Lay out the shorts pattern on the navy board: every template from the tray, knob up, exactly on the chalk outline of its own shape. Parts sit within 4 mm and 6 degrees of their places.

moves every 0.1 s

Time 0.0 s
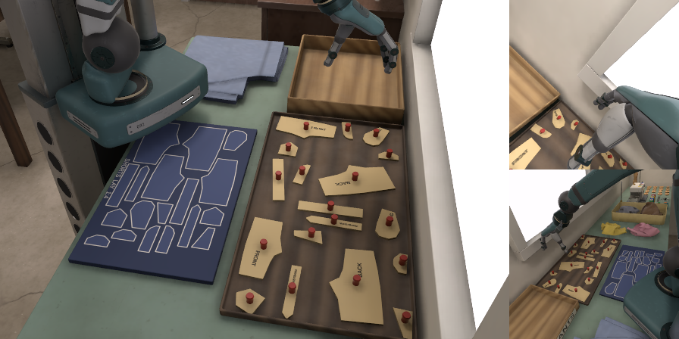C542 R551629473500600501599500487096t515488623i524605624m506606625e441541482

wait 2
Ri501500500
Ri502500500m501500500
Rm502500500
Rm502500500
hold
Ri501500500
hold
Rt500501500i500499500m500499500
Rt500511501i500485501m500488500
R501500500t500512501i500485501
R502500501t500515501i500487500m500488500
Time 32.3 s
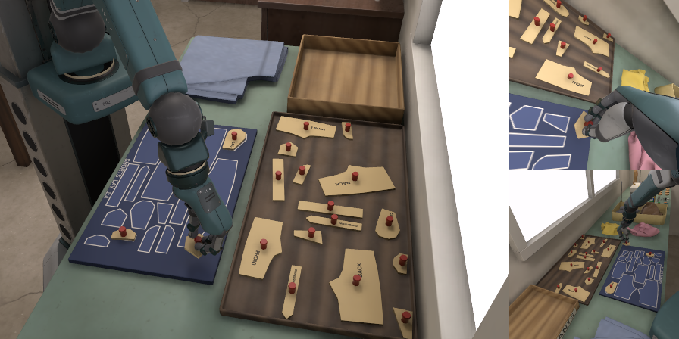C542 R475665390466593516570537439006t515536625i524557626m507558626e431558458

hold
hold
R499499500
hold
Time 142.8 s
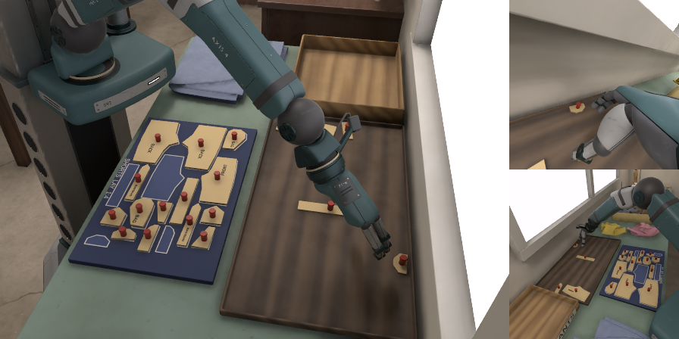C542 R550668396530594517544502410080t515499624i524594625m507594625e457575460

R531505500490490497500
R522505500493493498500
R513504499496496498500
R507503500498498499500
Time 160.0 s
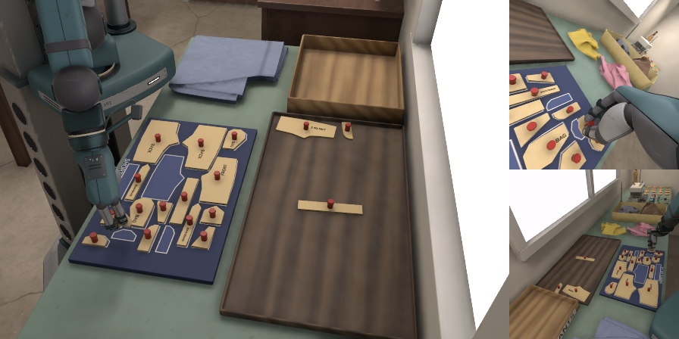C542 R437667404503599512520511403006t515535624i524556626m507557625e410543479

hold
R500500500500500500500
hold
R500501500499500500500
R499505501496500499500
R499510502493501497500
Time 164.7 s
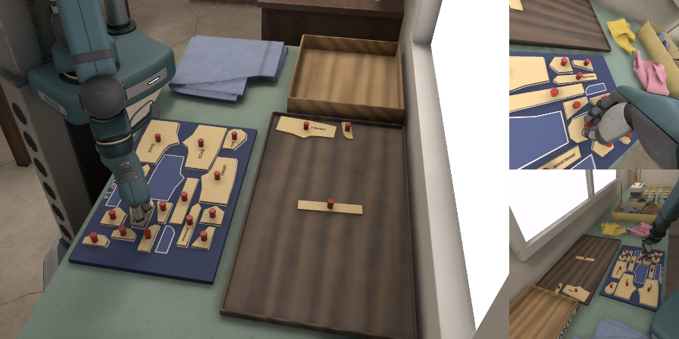C542 R443675418488595530536533413007t515533625i524554626m507557626e415545475

hold
hold
R500497500
R500492500
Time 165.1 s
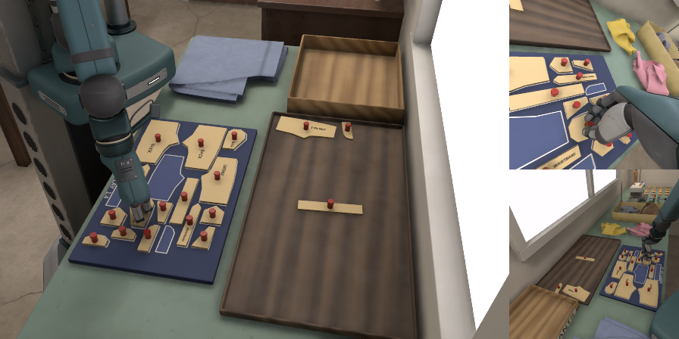C542 R443675418488595530536533413007t515535625i524556625m507558625e415545475

R500483500
R500478499499499500500
R501483499496497500500
R501491500494495499500
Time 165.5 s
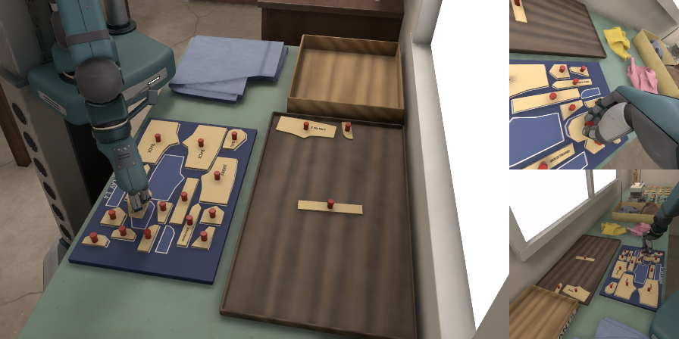C542 R443668418487596526539529413007t515535625i524556625m507558625e412543481

R501497500495496499500
R500499500497498500500
hold
R500500500499499500500
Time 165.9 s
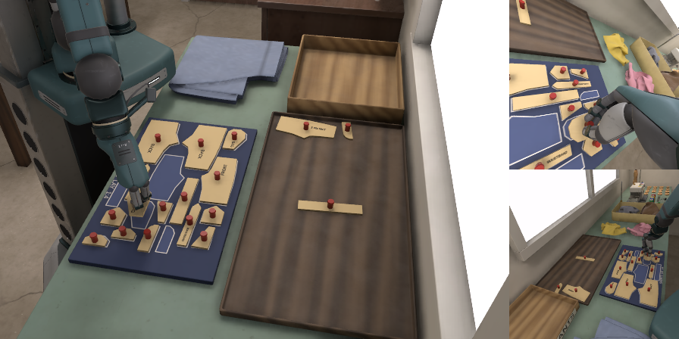C542 R443667418487597522542525413007t515535625i524556625m507558625e412542483

hold
R500500500500500500500
R500501500501501500500
R499509499502507498500
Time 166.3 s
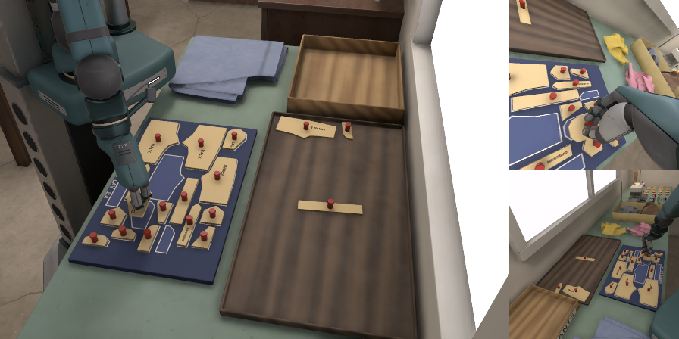C542 R443668418488597522541526412007t515535625i524556625m507558625e412542483

R499517499503511497500
R499518499502508498500
R499513500501503499500
R500508500
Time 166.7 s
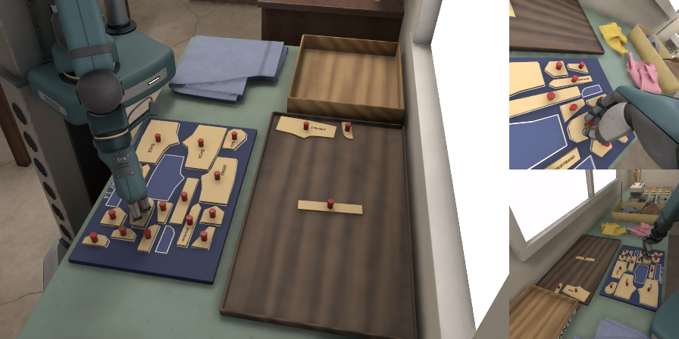C542 R443674418492596526533527410007t515535625i524556625m507558625e414544477

R500505500t500502500m500499500
Rt500501500
R501500500t500499500i500501500m500501500
Rt500497500i500504500m500504500
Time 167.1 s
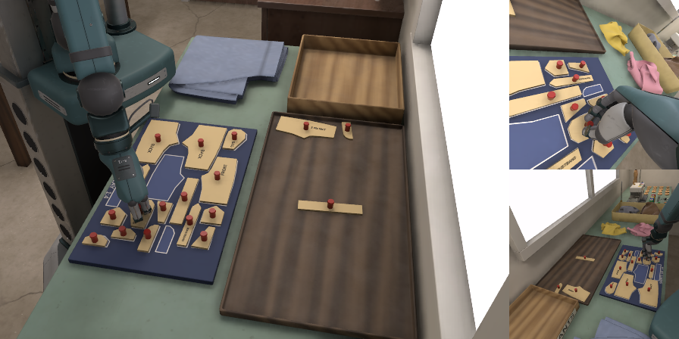C542 R443675418492596526533527410008t515534625i524557625m507559625e414545476

Rt500495500i500506500m500506500
Ri500507500
Ri500504500m500502500
hold
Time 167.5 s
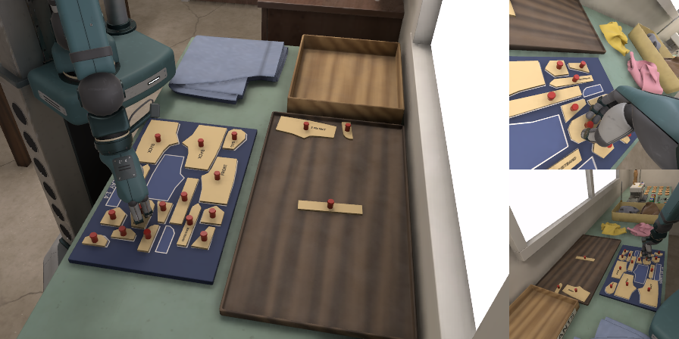C542 R443675418493596526533527410019t515530625i524564625m507564625e414545476

R500496500
R500492500
R500486500
R501483502t500502500i499499500m500498500
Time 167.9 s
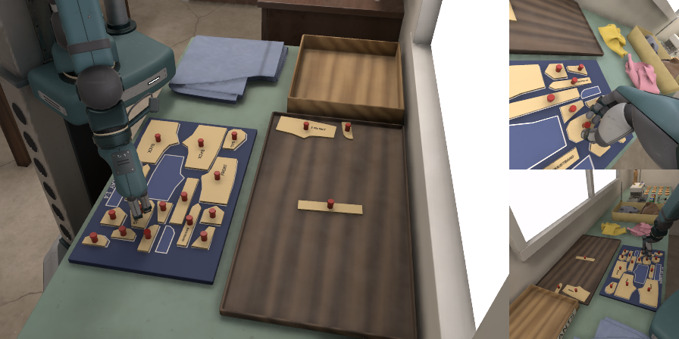C542 R443671418493596526533527410019t515530625i524564625m507564625e413544479

R510487508500496500500
R521495516501492501500
R534500525502487501500
R544501533502483501500
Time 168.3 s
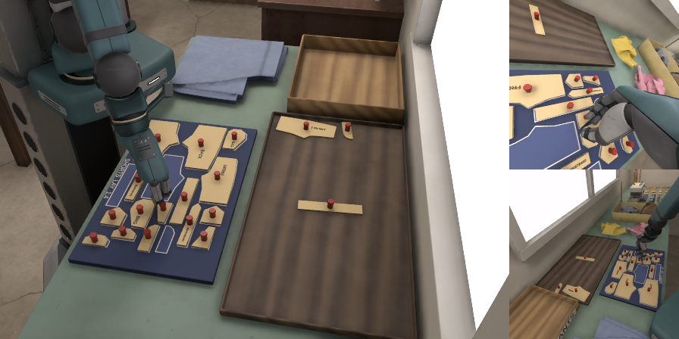C542 R453668425488596526545529416016t515531625i523563625m507562625e414543483

R551500540502480501500
R555500543502479502500
R557500544502479502500
R558500544502479502500
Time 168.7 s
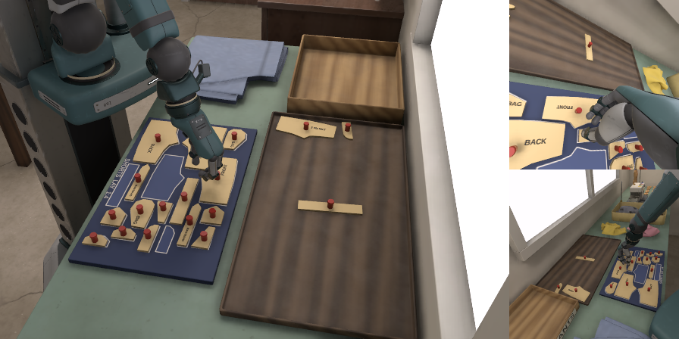C542 R474668442477595523568532434015t515532625i523563625m507562625e420543486

R558500546502479502500
R558500546502480502500
R557500546501482501500
R557500546501482501500
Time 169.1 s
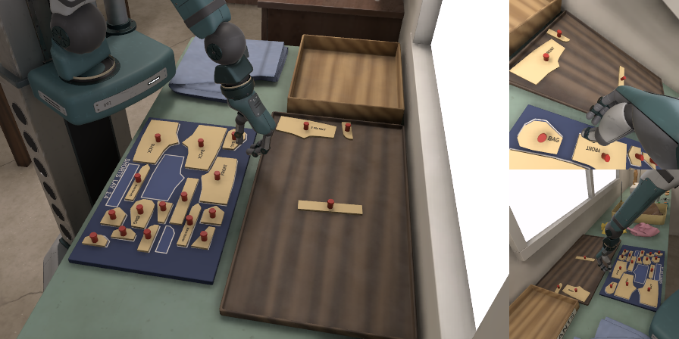C542 R497668459468593517582536456015t515532625i523563625m507562625e431546488

R556500547501483502500
R556500546501484502500
R553500543501486502500
R547501540501488502500
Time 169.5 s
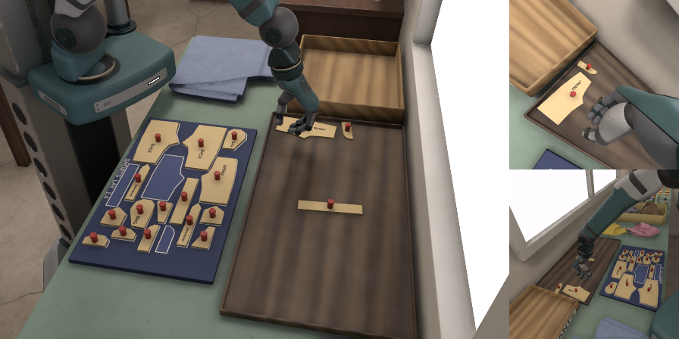C542 R519668476462592510589540476015t515532625i523563625m507562625e445551491

R537501532500491501500
R527501523500494500500
R516501514500497500500
R509501508
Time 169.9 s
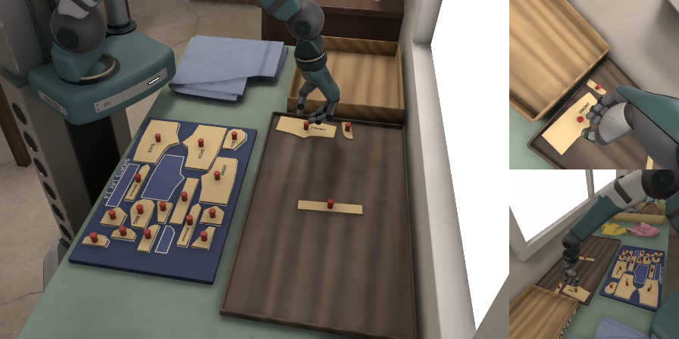C542 R529669485460591507590541484015t515532625i523563625m507562625e453556494

hold
R501500501500500500500
hold
hold
R500506504500499500500
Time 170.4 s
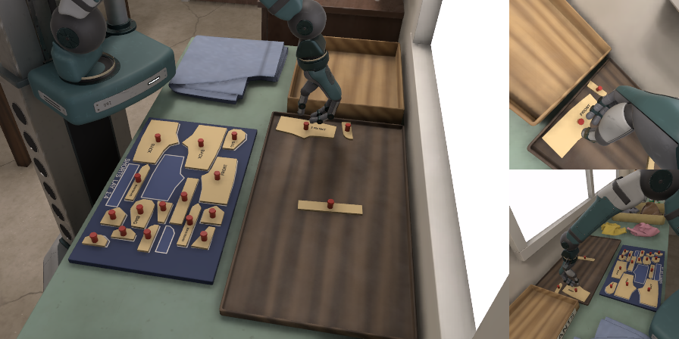C542 R530669485460591507590541484015t515532625i523563625m507562625e454557495

R500512508500498500500
R500516506500498500500
R500515502
R500512500
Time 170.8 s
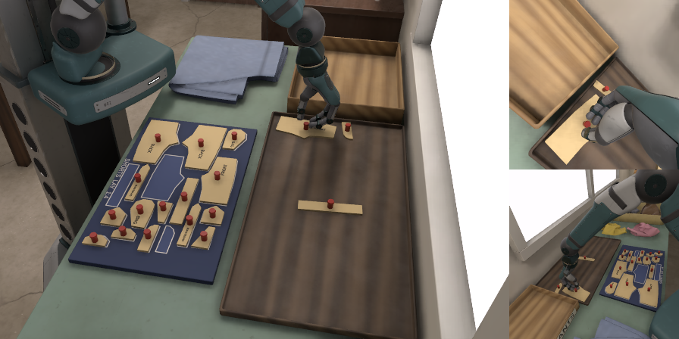C542 R530674487459591506590541486015t515532625i523563625m507562625e457559495

R500509500
hold
R500501500
Rt500506499i501496500m500495500
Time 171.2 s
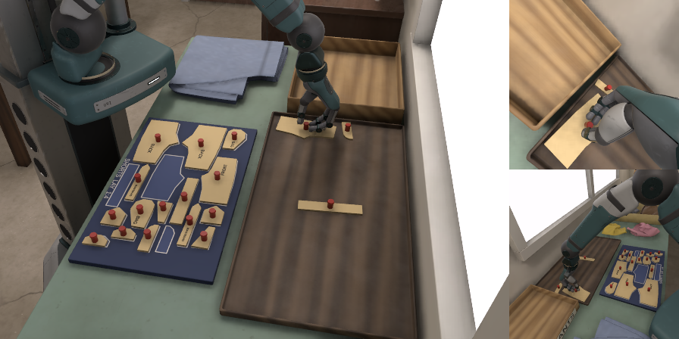C542 R530677487460591506590541486015t515532625i523562625m507562625e458560495

hold
R499501500i500496500m500495500
Rt500499500i500495500m499500500
R500501500
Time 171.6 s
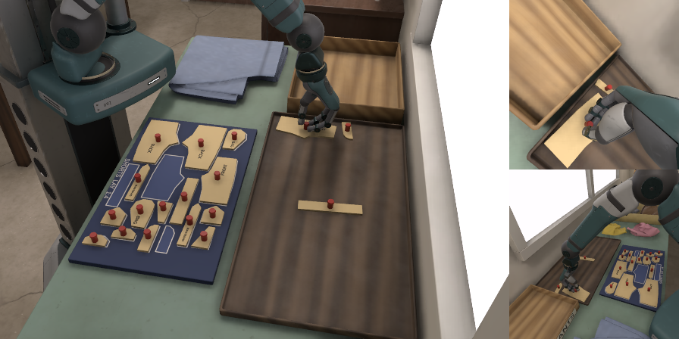C542 R530677487460591506590541486009t515534625i524557626m506559626e458560495

Rt500503499i499500500m500498499
hold
Rm500497499
Ri500501500
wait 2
R500496500
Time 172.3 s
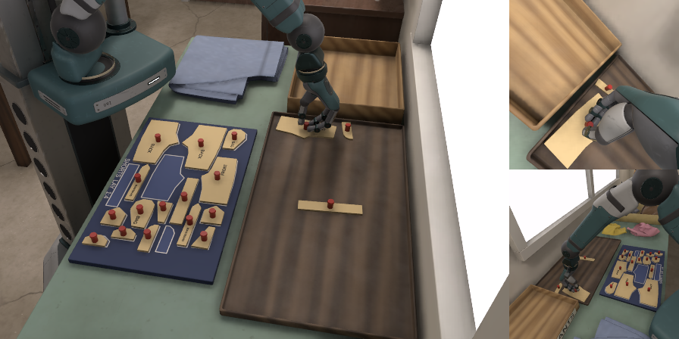C542 R530677487460591506590541486008t515534624i523557625m506558625e458560495

R500491500
R500482500
R498475499500499500500
R491473496498494500500
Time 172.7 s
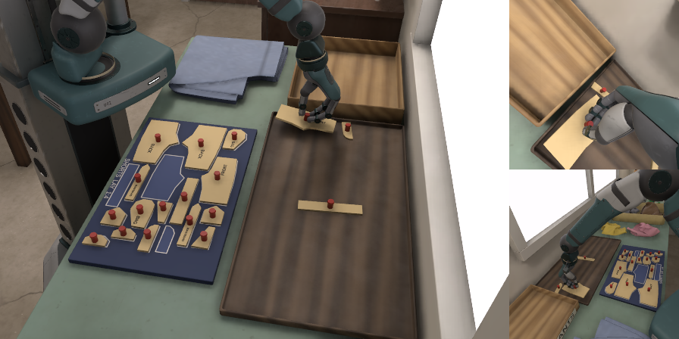C542 R529669487460591505590541487007t515535624i524558626m506557625e454557495

R482475491497487500500
R471483486495479501500t500502500i500498499m500499500
R463492482493473502500
R457496479492469503500
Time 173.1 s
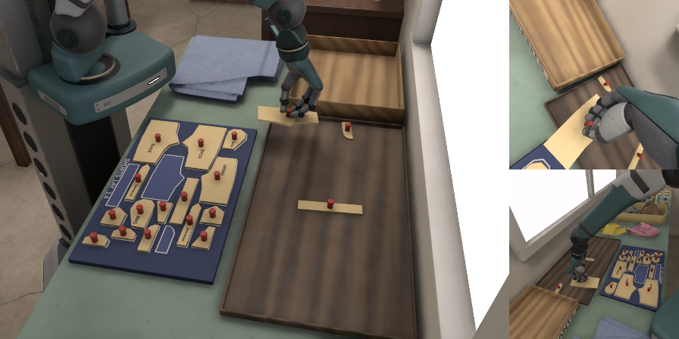C542 R516663480460590484590542513007t515535625i524557625m506557626e444550495

R454496478493468505500
R454495477494468507500
R454496477495468509500
R453496476497469510500
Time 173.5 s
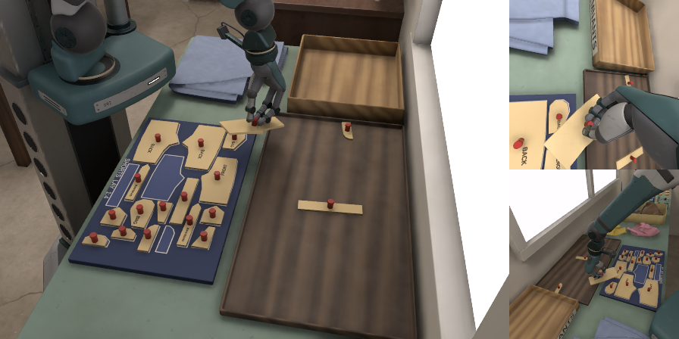C542 R497661470465584458571553548007t515535625i524557625m506557626e433545495

R452497475498470511500
R453498474500470511500
R453499474502471511500
R453500474505473511500
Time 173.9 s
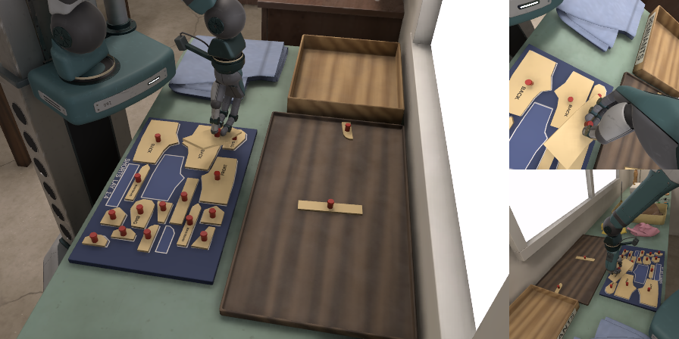C542 R477660459474580446536560571007t515535625i524557625m506557626e424543494

R453500474507475511500
R456500476508478509500
R460501479508481506500
R469503484507486504500
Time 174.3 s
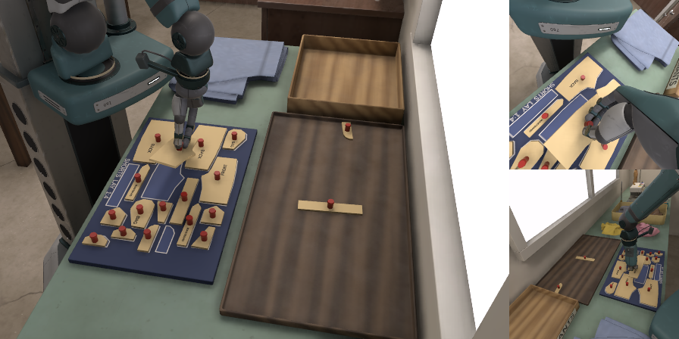C542 R459660448483583447505554584007t515535625i524557625m506557626e419542492

R478504489506490503500
R488503495504494502500
R495502499
R499501500
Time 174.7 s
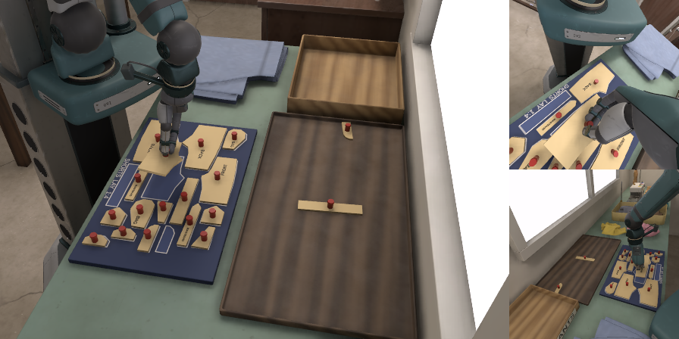C542 R454662446485585450498550587007t515535625i524557625m506557626e419542490

R501501500500500500500
hold
hold
R500510502499500499500
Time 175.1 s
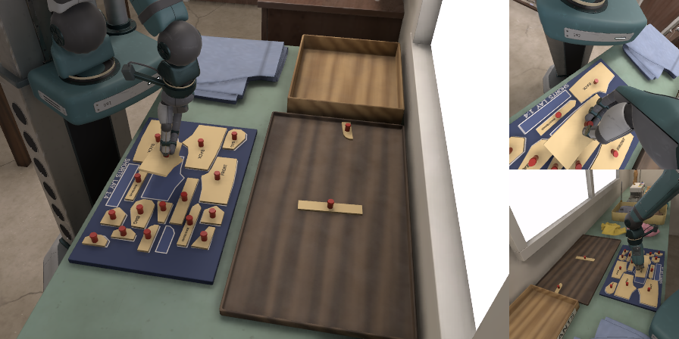C542 R454662446485585450498550586007t515535625i524557625m506557626e419542490

R500520502498499498500
R501521501
R500515501
R499508500
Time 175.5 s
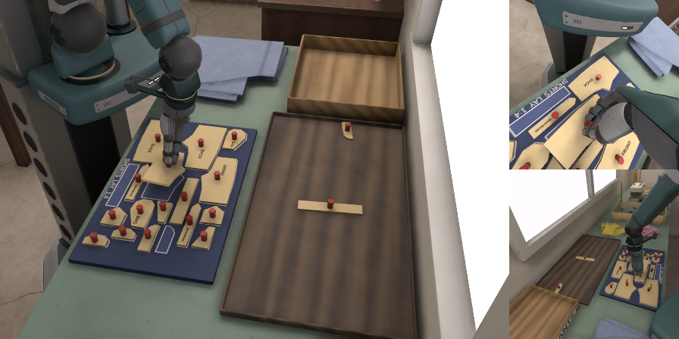C542 R454670447487585449498552586007t515535625i524557625m506557626e423543486

R499504499
R499504499
R499504499500501500500i500499500
R498505498t500501500i500500501m500499500
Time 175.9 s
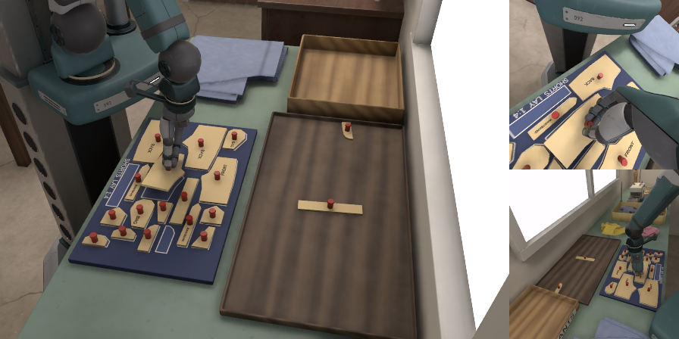C542 R454672446486585449498552586007t515535625i524557625m506557626e424544485

R498506498500501500500t500499500i500501500m500501500
R498506499500501500500t500497500i500503500m500503500
R498505499t500495500i500505500m500506500
Ri500505500m500506500
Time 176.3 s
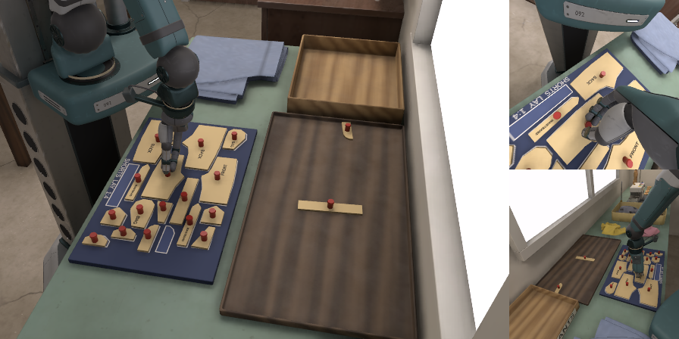C542 R453674446486585449499551586015t515531625i524561626m506562626e425545484

hold
hold
hold
R500496500m500501500
R500492500
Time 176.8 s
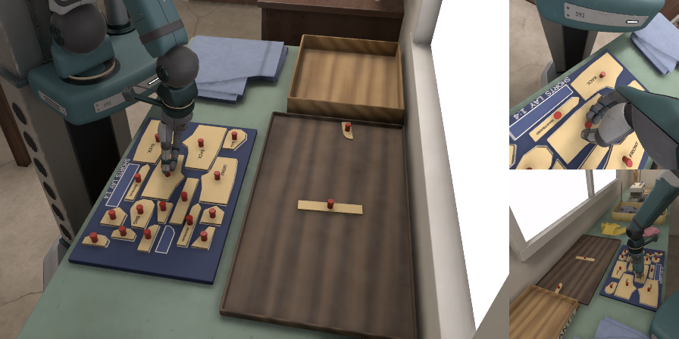C542 R453673446486585449499551586019t515529625i524563625m506564626e425545484

R500486500
R502483501t500503500m500499500
R511487505501494500500t500502500i500499500m500498500
R523495510501487500500
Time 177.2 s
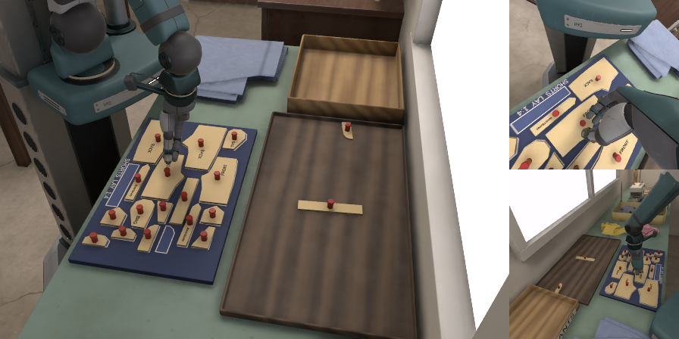C542 R456667447489585449494551586016t515531625i524563625m506563625e422543487

R538500516502480500500
R548501521502474500500
R554500523503471500500
R557500523503471500500
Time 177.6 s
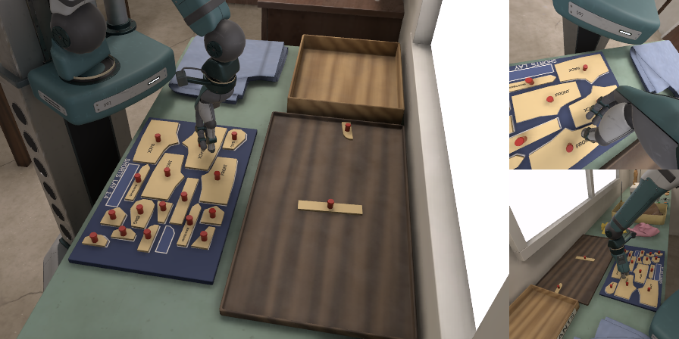C542 R478667457507587451463548579016t515531625i524563625m506562625e431545489

R559501523503473500500
R559501523503474500500
R559501523503475500500
R560500522503476500500
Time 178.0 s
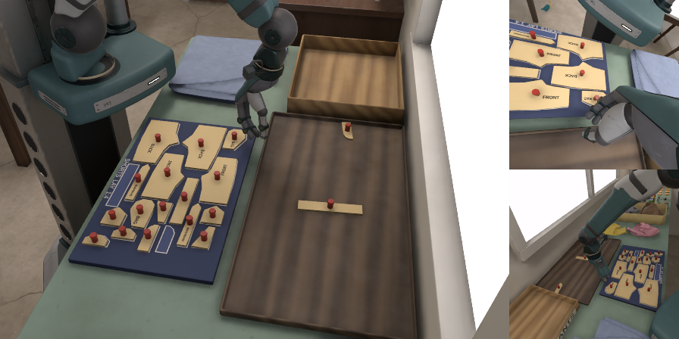C542 R504668468523589460435545562016t515531625i524563625m506562625e445551491

R561500522503477500500
R561501523503478501500
R561501524503480501500
R560501523503481500500
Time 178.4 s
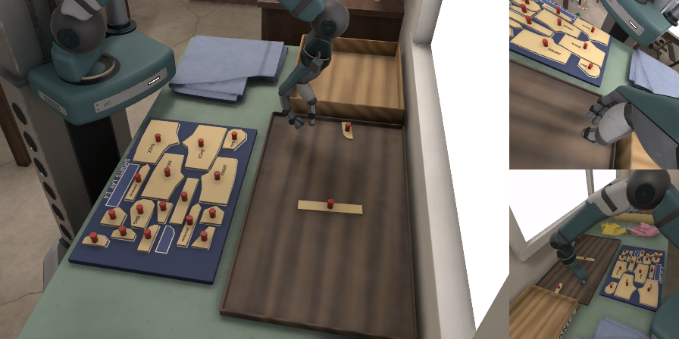C542 R530668478532591473418540541016t515531625i524563625m506562625e461563494

R557500522503482500500
R552500520503484500500
R542501515502487500500
R530502511502491499500
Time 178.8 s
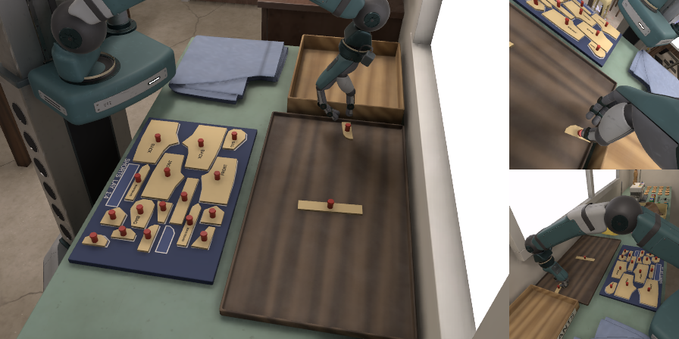C542 R550668487535592484411538524016t515531625i524563625m506562625e474578498

R517501506501495499500
R509501503
hold
R501500500
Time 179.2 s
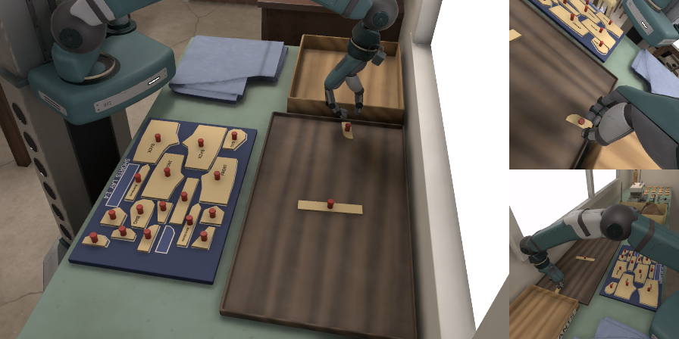C542 R554669488536592486410538522016t515531625i524563625m506562625e477583499

R500499500500499500500
hold
R499500499500500500500
hold
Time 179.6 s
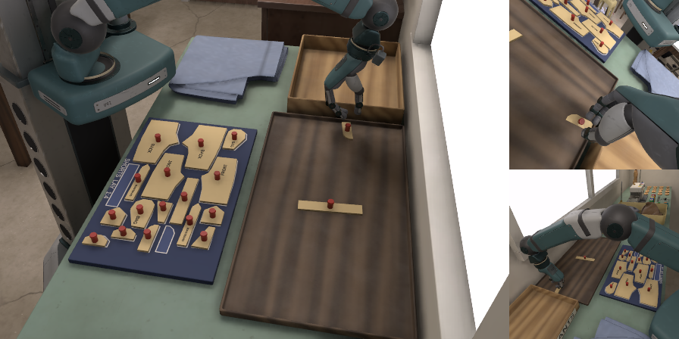C542 R554669488536592486410538521016t515531625i524563625m506562625e477583499

hold
R499506496500501500500
R498512493
R498515494500501500500
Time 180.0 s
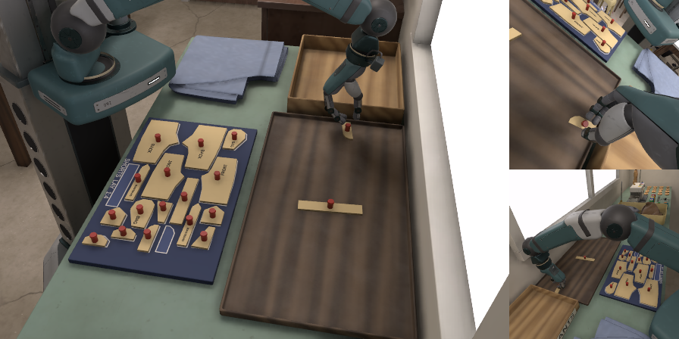C542 R553672486536592486410538522016t515531625i524563625m506562625e477583498

R499515498
R500512500
R500508500
R500504500
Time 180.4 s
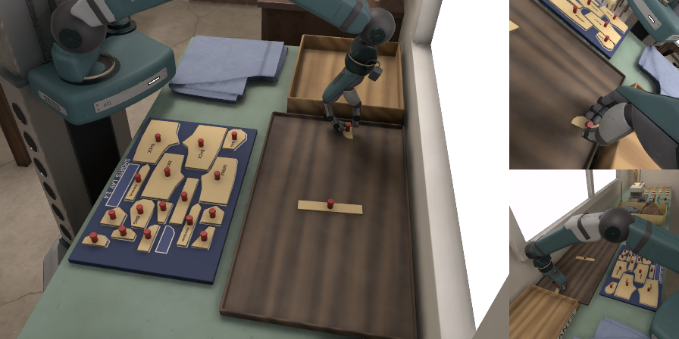C542 R553677486536592486411538523016t515531625i524563625m506562625e478585497

hold
hold
Rt500506500i500495500m500495500
R500501500
Rt500506500i500495500m500495500
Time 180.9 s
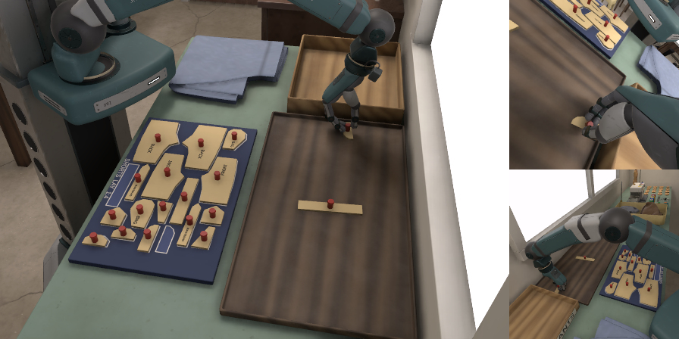C542 R553677486536592485411538523009t515534625i524559626m506558626e479586497

Rt500502499i500499500m500499500
Rt500503498
hold
Rt500503499
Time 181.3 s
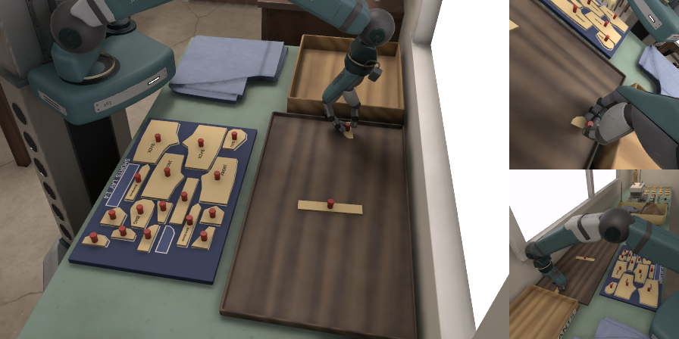C542 R553677486536592485410538523009t515535624i524559626m506558626e479586497

hold
hold
R500497500
R500492500
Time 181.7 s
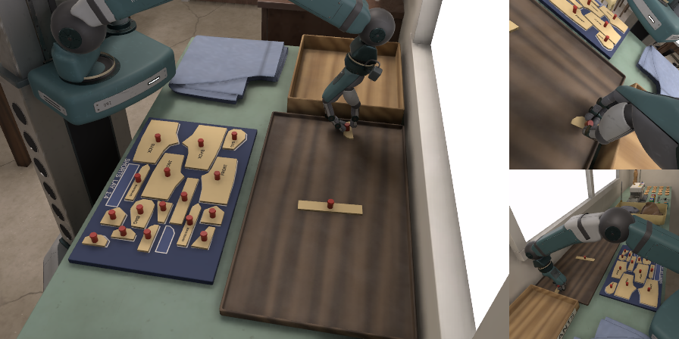C542 R553676486536592486410538523008t515536624i524559626m506558626e478585497

R500484500m500499499
R499477499500501499500
R493476494499506499500
R485480488498512500500
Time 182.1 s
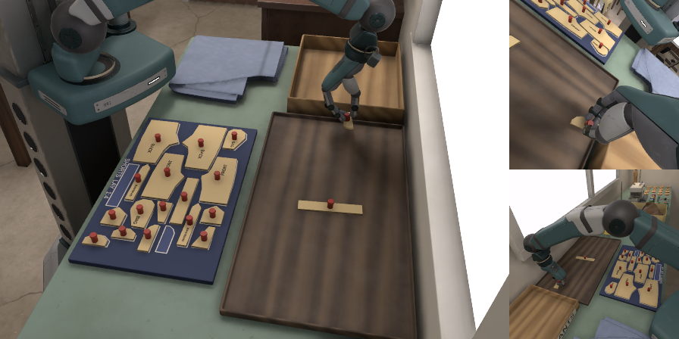C542 R551667484536592482412540527007t515536624i524559626m506558625e476581497

R477487480496519500500i499499499
R470495475495526499500
R465498471494530498500
R463499469494532498500i500499500
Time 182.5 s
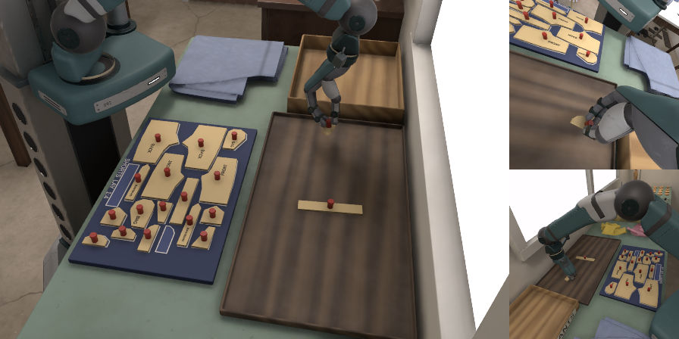C542 R538665472527589463429545555007t515536624i523559625m506558625e468570493

R464499469494533497500
R464500469494534497500
R464500469495534496500
R464500468495534496500
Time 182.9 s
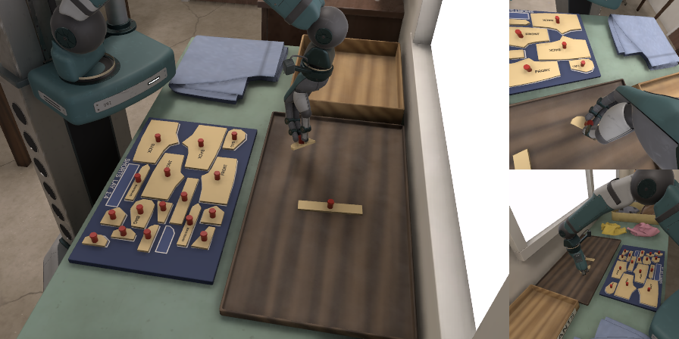C542 R522665458509584447466553577007t515536624i524559625m506558625e458562488

R464500468495535495500
R465501468495536494500
R465501467495537494500
R465501467496538494500
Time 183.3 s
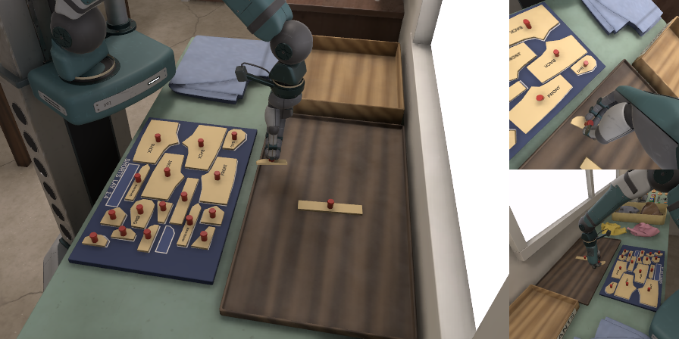C542 R506665444486580442514560579007t515536624i524559625m506558625e449556483

R464501467496538493500
R464501466496538493500
R464501465497539493500
R465501465497539492500
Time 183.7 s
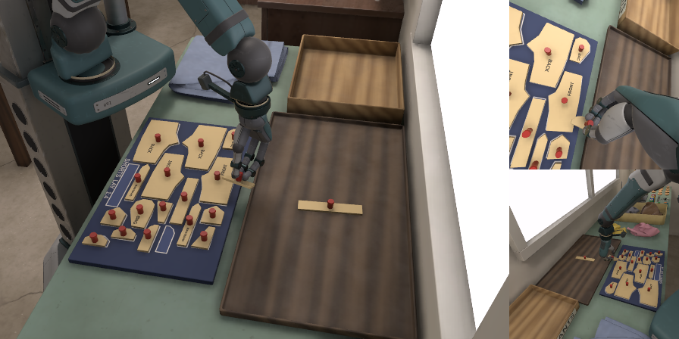C542 R490666430463580453560559554007t515536624i524559625m506558625e439552478

R464500464497539492500
R463499464498539492500
R462498463498540492500
R462498463498540492500
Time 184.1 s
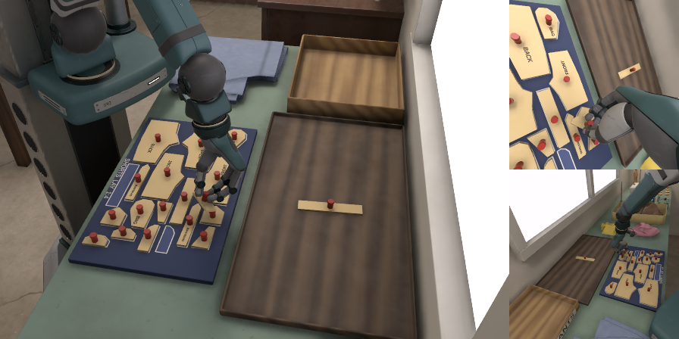C542 R474665416452584476585551508007t515536624i524559625m506558625e431550474

R463499465498537492500
R466500468499533493500
R473500475499527494500
R480501481499519496500
